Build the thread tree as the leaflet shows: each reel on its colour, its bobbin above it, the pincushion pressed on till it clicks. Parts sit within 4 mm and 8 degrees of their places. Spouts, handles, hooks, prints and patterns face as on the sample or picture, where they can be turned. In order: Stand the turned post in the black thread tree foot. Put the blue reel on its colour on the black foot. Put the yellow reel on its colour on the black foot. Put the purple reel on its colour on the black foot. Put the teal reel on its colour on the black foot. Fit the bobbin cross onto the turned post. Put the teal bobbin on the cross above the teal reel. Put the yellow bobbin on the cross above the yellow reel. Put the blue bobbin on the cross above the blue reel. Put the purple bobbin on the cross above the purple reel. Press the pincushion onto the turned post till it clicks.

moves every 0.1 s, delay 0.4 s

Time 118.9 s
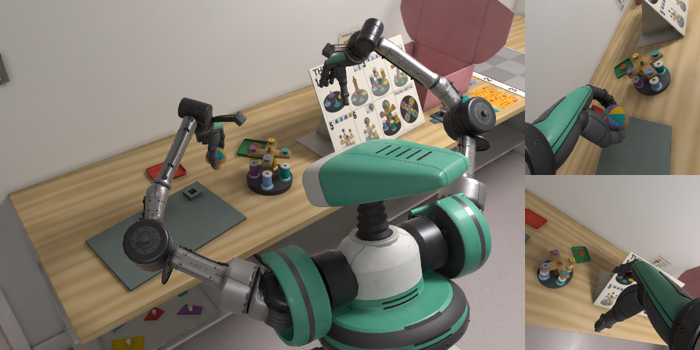C537 R548658555499600500457500590096t515488623i521606624m504606625r487607622l472604602e627657516 L468691528500600499490499400049t515486624i524422625m506422625r490457556l478458551e441680433

L538504534501493500500
L535507531501494501500e531493529
L527509524501495500500e525496522
L517509516501496500500e516498513
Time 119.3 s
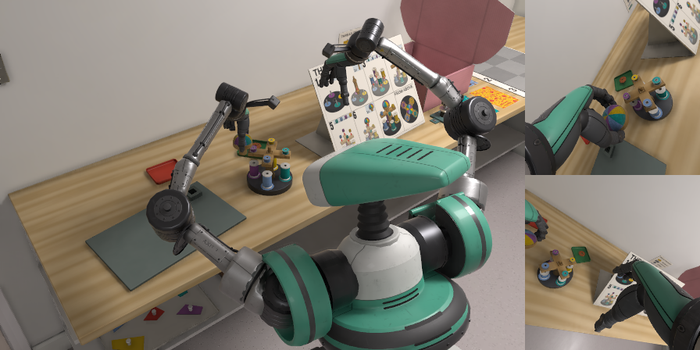C537 R548658554499600500457500590096t515488623i521606624m504606625r487607622l472604602e628657515 L486690544500600499501499400049t515486624i524422625m506422625r490457556l478458551e452675450

L508508508e507501506
hold
hold
hold
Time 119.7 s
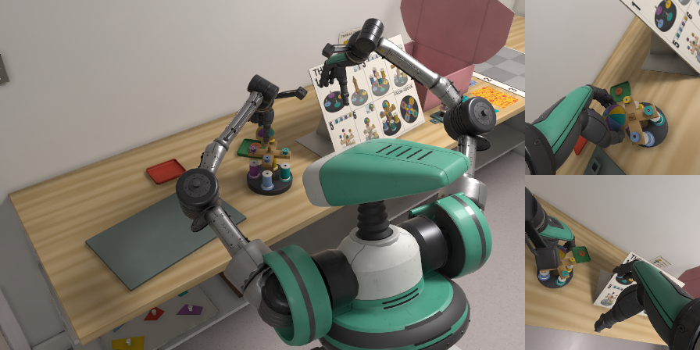C537 R548658555499600500457500590096t515488623i521606624m504606625r487607622l472604602e628657516 L501693558500600500511500401049t515486624i524422625m506422625r490457556l478458551e464673463

hold
L500501499
L500503499500500499500
L500504499
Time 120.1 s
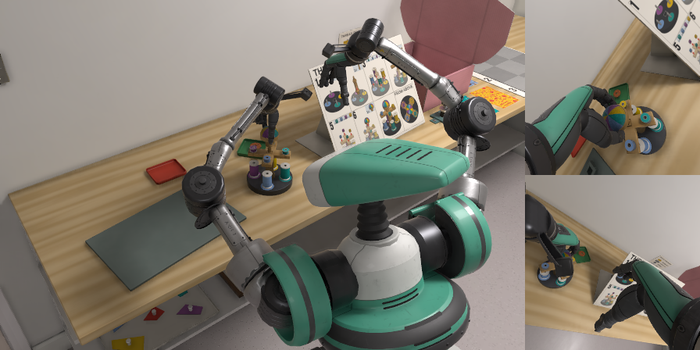C537 R548658555499600500457500590096t515488623i521606624m504606625r487607622l472604602e628657515 L503695560500600500512500401049t515486624i524422625m506422625r490457556l478458551e466673464

L500504499500500499500
L501504499
L501504499
L500505499
